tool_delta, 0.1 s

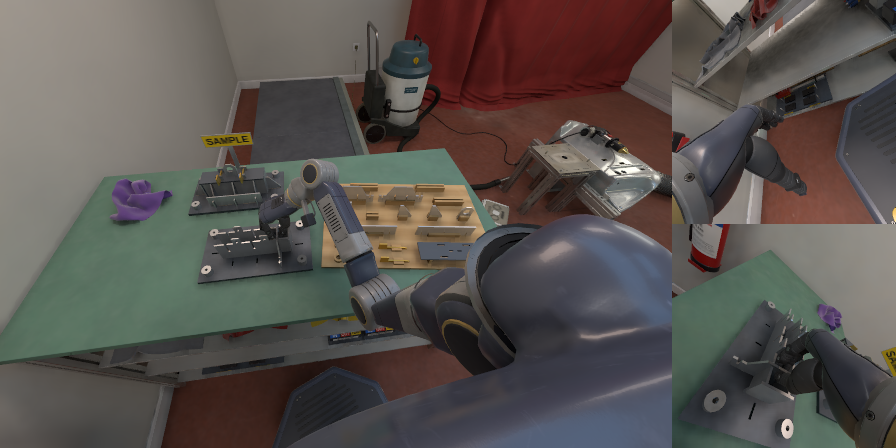R -167 566 401, -10 100 1, -99 -9 -10, 0, tips 15 39 124, 25 52 126, 8 53 125, -10 43 56, -22 42 51. L -267 982 -149, 0 100 0, 47 0 -88, 96, tips 15 12 123, 21 -106 124, 4 -106 125, -13 -107 122, -28 -104 102. Base. Head -28 52. Camera 1505, 0 79 61, 100 0 0

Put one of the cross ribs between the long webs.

R500500502500500500500t502524490i495488494m498490494r500500500l500500500 L500500500 B500500500 E501500
